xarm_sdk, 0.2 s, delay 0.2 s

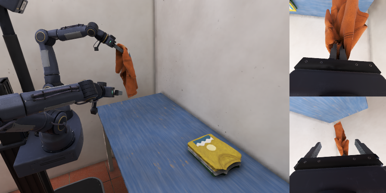R 351 -169 393, 51 75 -42, -82 57 0, 110. L 526 169 541, 76 1 -65, -1 100 0, 7. Base. Camera 210 -984 731, 35 84 -42, 92 -40 -4
right.set_servo_cartesian([351.3, -168.7, 392.9, 179.7, 65.0, -124.7])
right.set_gripper_position(850)
left.set_servo_cartesian([525.9, 169.4, 541.5, -180.0, 49.7, -179.4])
left.set_gripper_position(53)
base.move(0.0, 0.0, 0.0)

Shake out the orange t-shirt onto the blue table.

right.set_servo_cartesian([351.2, -168.9, 393.0, 179.7, 65.0, -124.7])
left.set_servo_cartesian([524.9, 168.5, 619.0, -179.9, 49.8, -179.5])
left.set_gripper_position(54)
base.move(0.1, 0.2, 0.0)
